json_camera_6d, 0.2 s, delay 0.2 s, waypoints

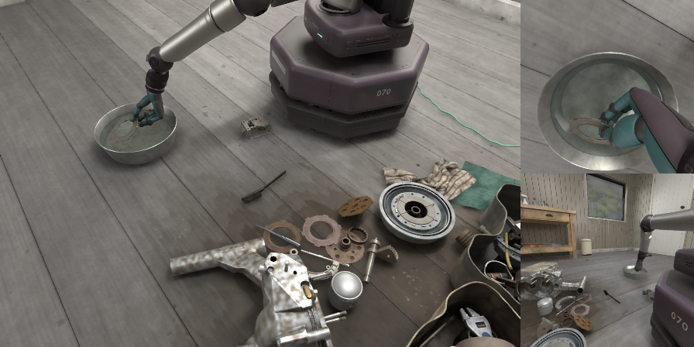R -417 -179 1226, -79 60 13, 46 46 76, 0, tips 15 39 124, 24 51 126, 6 52 125, -10 42 56, -22 42 51. Camera 844, -1 -69 -72
{"arm": {"position": [-0.417, -0.179, 1.226], "rotation": [-0.394, -0.660, 0.640, 0.464, 0.458, 0.758], "gripper": 0.000, "thumb": [0.015, 0.039, 0.124], "index": [0.024, 0.051, 0.126], "middle": [0.006, 0.052, 0.125], "ring": [-0.010, 0.042, 0.056], "little": [-0.022, 0.042, 0.051]}}

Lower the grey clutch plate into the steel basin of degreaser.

{"arm": {"position": [-0.421, -0.156, 1.251], "rotation": [-0.395, -0.660, 0.639, 0.460, 0.460, 0.759], "gripper": 0.000, "thumb": [0.017, 0.058, 0.117], "index": [0.021, 0.040, 0.122], "middle": [0.005, 0.044, 0.121], "ring": [-0.009, 0.041, 0.057], "little": [-0.022, 0.042, 0.051]}}
